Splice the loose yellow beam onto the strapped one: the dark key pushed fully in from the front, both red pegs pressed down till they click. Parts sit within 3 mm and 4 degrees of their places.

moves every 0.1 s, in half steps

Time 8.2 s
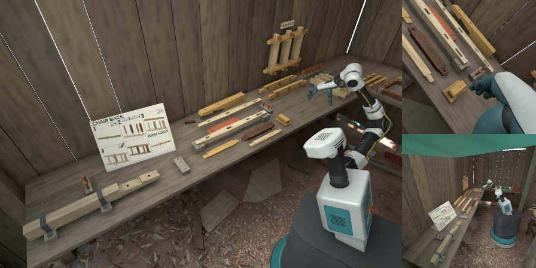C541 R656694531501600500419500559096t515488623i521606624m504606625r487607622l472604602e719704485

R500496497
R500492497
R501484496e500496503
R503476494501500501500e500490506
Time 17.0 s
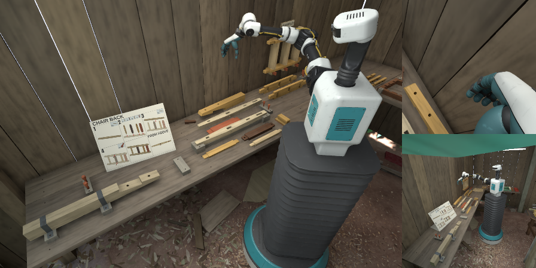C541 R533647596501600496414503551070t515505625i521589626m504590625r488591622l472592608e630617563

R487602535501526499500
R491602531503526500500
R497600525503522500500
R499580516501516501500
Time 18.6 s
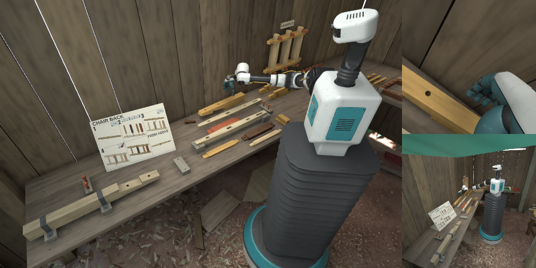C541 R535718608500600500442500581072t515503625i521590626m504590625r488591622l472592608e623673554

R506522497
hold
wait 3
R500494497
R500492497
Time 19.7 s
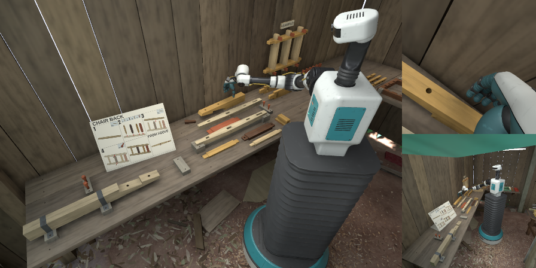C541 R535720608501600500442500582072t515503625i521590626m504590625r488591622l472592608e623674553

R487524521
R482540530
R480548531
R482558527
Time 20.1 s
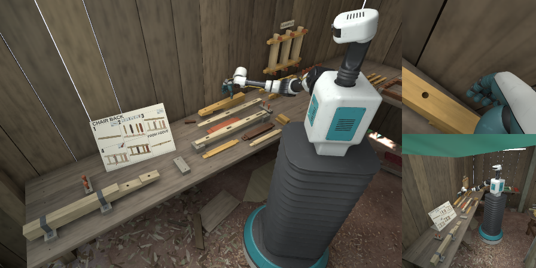C541 R532727614500600500443500582072t515503625i521590626m504590625r488591622l472592608e614681548

R487560518
R494560508
R499558501
R500548497
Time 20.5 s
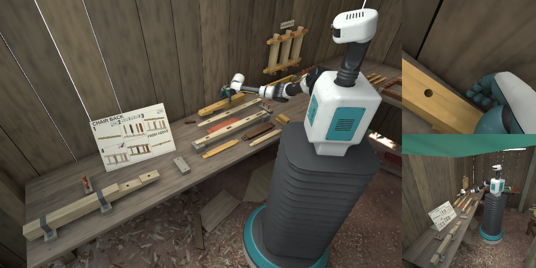C541 R530741617500600500443500582072t515503625i521590626m504590625r488591622l472592608e604685542

R501534496
R503516497
R501504499
R501496499
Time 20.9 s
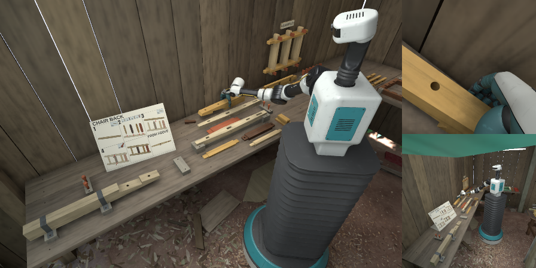C541 R530746617500600500443500582072t515503625i521590626m504590625r488591622l472592608e602686540

hold
hold
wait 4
R503496497t500511500i500489500m500488500r500488500l500488501
hold
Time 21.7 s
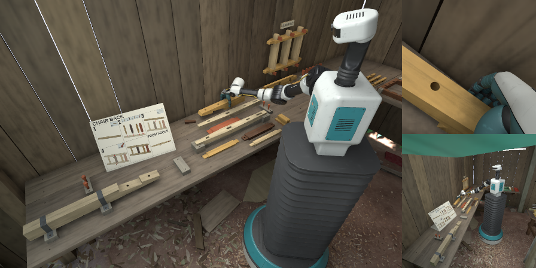C541 R530746617500600500443500582072t515504625i521590626m504590625r488591622l472592608e602686540

Rt500511500i500489500m500488500r500488500l500488500
R501494496t500510500i500488500m500488500r500488500l500490500
Rt500509500i500501500m500501500r500501500l500488500
Rt500509500r500503500l500489500
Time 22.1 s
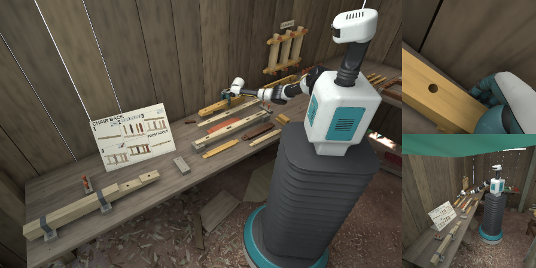C541 R530746617500600500443500582045t515516625i521576626m504576626r487576622l472574609e602686541

Rt501516497i500491498m500496498r500497499l501500500
Rt503532490i499479495m500488497r500495499l501497500
Rt504544482i499472493m500483496r500493499
Rm500486496r500494499
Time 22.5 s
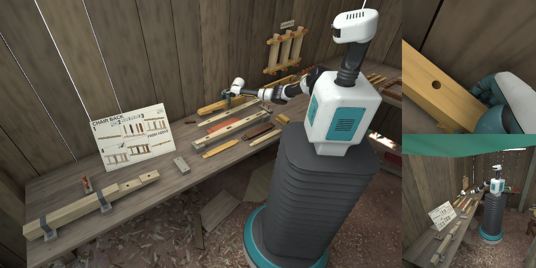C541 R531746617500600500442500582042t516519624i521577625m504576625r487575621l472573610e602686541

R501486499t504545481i500471492m501485496
R501468499
R501446499r501495499l501496499
R501426499t502544481r501495499
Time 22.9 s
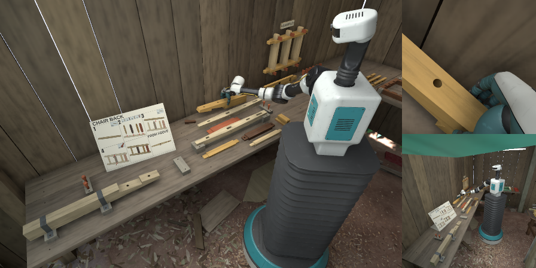C541 R530743617500600500443500582041t518520625i521577625m504575625r487574621l472572610e605686542

R503410494
R503396494
R506398483500502500500
R510408462t500545481l500497500
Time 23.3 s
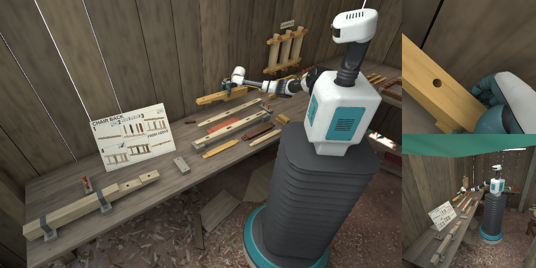C541 R531724616500600501443499582041t518519625i522576625m504575625r488574621l472571609e612680548

R514430438500502500500
R516458425500502500500
R514480429500504500500
R511490443500504500500
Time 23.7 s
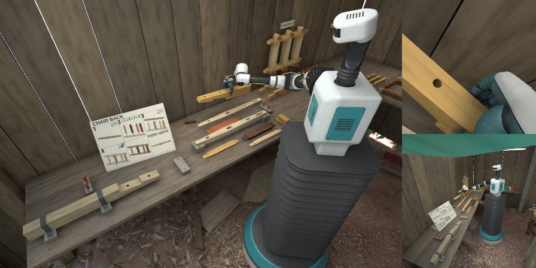C541 R533715602499600501445499583041t518519625i522576625m504575625r488574621l472571609e624674553

R509492463499504499500
R504494482
hold
hold
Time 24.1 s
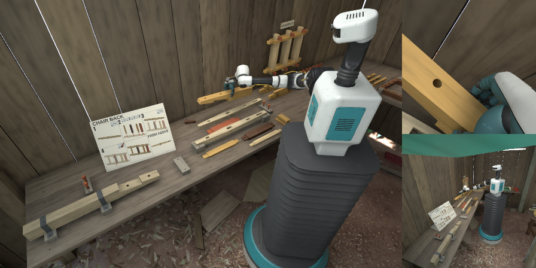C541 R534715598500600500446500584041t518519625i522576625m504575625r488574621l472571609e626673553

Rt499545481l500496500
B500500501
B501503506
B502507517
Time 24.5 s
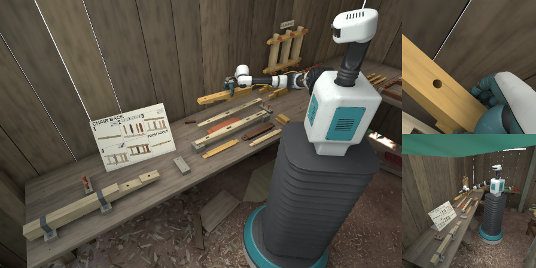C541 R533715597500600500445500584041t517519625i522576625m504575625r488574621l471571609e625673553

B503512530
B504517542
B505522552
B506526561
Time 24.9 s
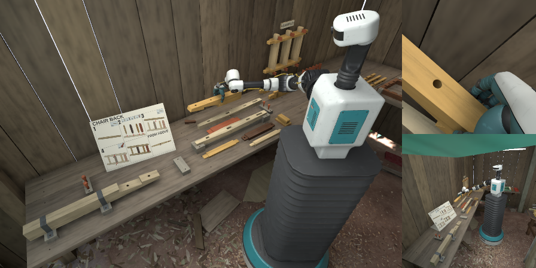C541 R512715579500600500436500577041t517519625i522576625m504575625r488574621l471571609e609673546

B506529567
B506531573
Rt498545481l501496500 B506532575
B506532576
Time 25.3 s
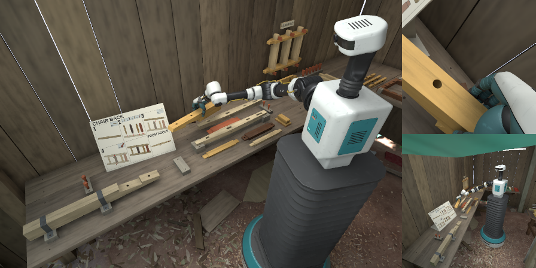C541 R480715539500600500421500561041t517519625i522576625m504575625r488574621l471571609e581673528

B506531575
B506529571
B505527566
B505524558
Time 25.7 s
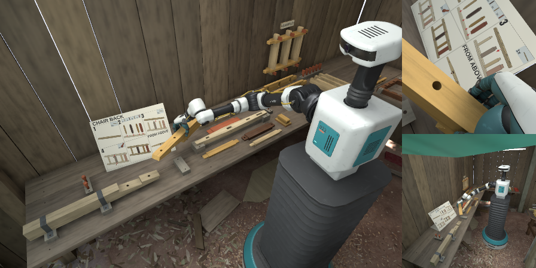C541 R457715493500600500409500542042t515519624i522575625m504575625r488574621l471572610e558673505

B505521549
B504516539
B502512528
B501506515
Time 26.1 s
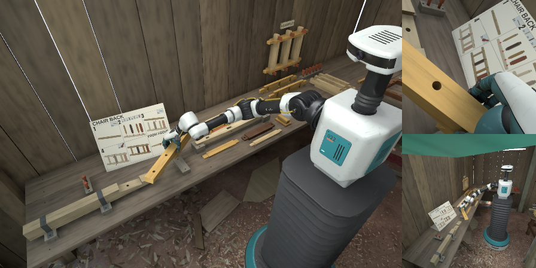C541 R448715465500600500405500531042t515518624i522575625m504575625r488574621l471572610e547673490

hold
hold
hold
hold
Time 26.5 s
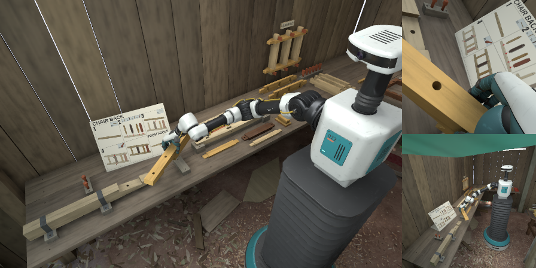C541 R448715465500600500405500530042t515518624i522575625m504575625r488574621l471572610e547673489

hold
hold
hold
hold
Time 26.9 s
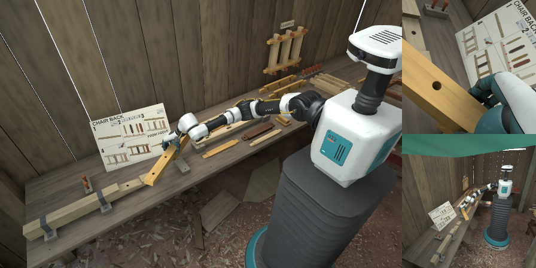C541 R448715464500600500405500530042t515518624i522575625m504575625r488574621l471572610e547673489

R506498494500508500500t501545482i499473493
R507502487500516500500
R503506483500522500500
R493506484501528499500t501546481
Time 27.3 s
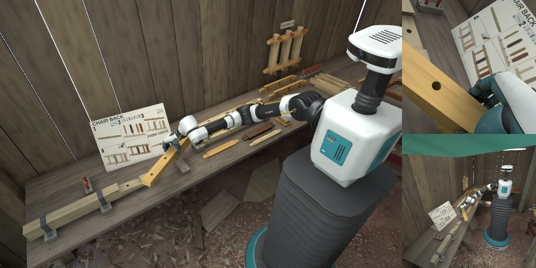C541 R449716463500600500407500537042t515518624i522575626m504575625r488574621l471572610e547679484

R482504487501532499500
R473500487500534500500
R469494486501534501500
R469488483501536501500
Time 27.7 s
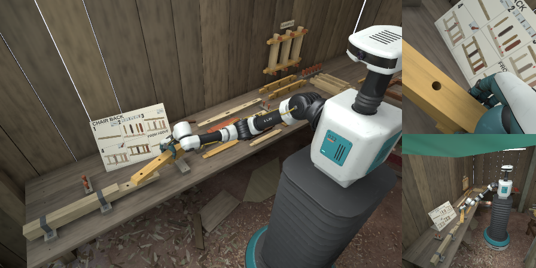C541 R443718460500600500420500560042t515518624i522575626m504575625r488574621l471572610e540688466

R472480480500536500500
R473474479500534500500
R477472477501530499500
R483472477503528500500
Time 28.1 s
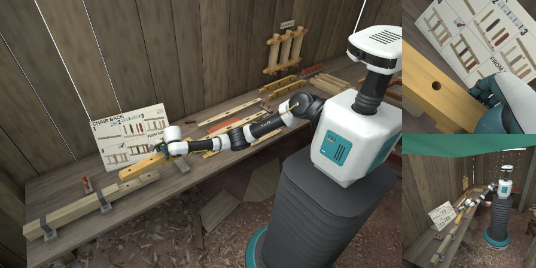C541 R437715456500600500436500577042t515518624i522575626m504575625r488574621l471572610e531687448

R490474482501522501500
R496478484500516500500
R500484492500508500500
hold
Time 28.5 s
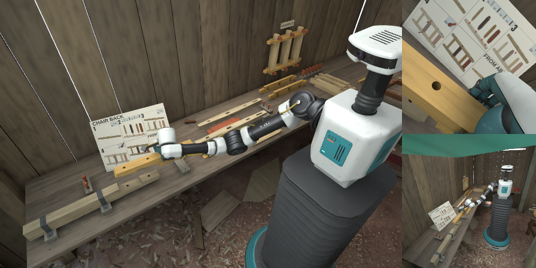C541 R435712453500600500446500584042t515518624i522575626m504575625r488574621l471572610e527684441

R503492500t502546481i498473492l500495499
hold
hold
R500510506501498499500
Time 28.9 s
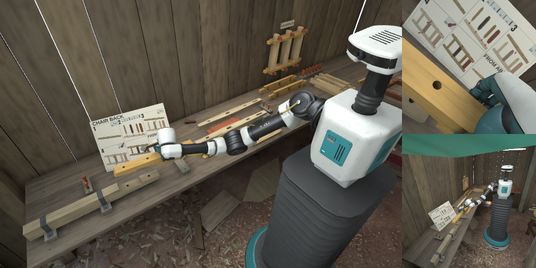C541 R435712453500600500446500584042t516518624i520575626m504574625r488573621l471571609e527684441

R496528513503494497500
R493544516501492496500
R493550516501494499500
R494552511501496499500
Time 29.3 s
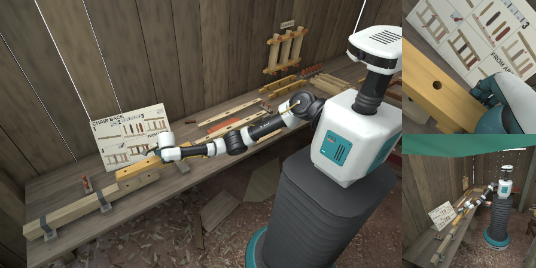C541 R433721456502600501443500582042t516518624i520575626m504574625r488573621l471571609e527684441

R499550504
R500540500
R501528499
R504512499
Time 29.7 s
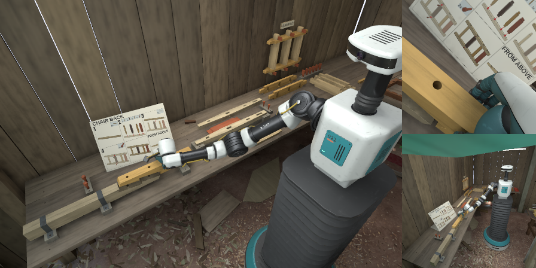C541 R432732457503600502442500581042t516518625i520575626m504574625r488573621l471571609e527685439

R504498499
hold
Rl501497500
hold
R503494500500498500500
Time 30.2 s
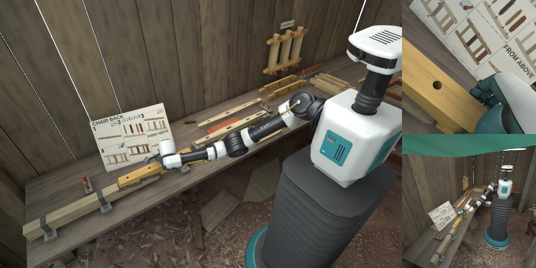C541 R433733457503600502442500581042t516518624i520575626m504574625r488573621l471571609e528685439

R501502499500494500500
R501508499
R499510496499496501500
R496506493
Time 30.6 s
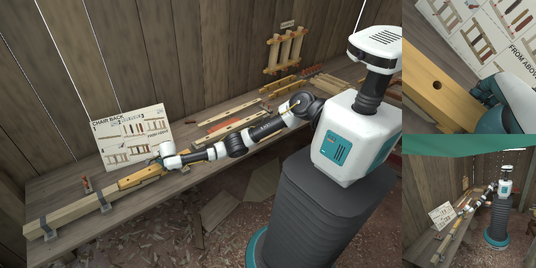C541 R432736456502600501439501579042t516518624i520575626m504574625r488573621l471571609e528685439

R492504491
R492504491
R493504493
R496500493
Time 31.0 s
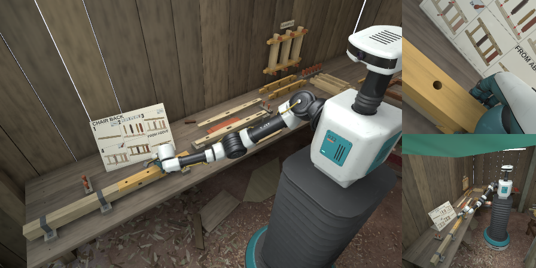C541 R429738455502600501439501579042t516518624i520575626m504574625r488573621l471571609e525683435

hold
hold
hold
R501496499t499525494i501486497m500493498r500498500l501498500
Rt500501500i500499500m500499500r500500501l500501500
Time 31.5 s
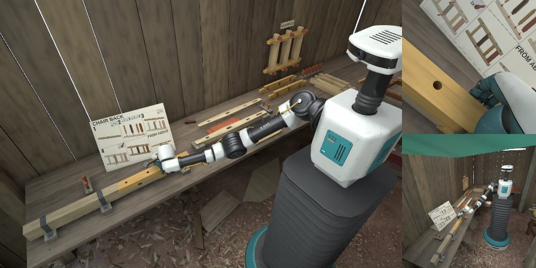C541 R429738455502600501439500579042t516518625i520575626m504574625r488573621l470571609e525682434

Rt500498500i500502500m500502500r500502500l500502500
Rt500497500i499504500m500505500r500505500l500505500
Rt500490499i500510500m500511500r500511500l500514500
Rt500486499i501515500m500514500r500513500l501515500
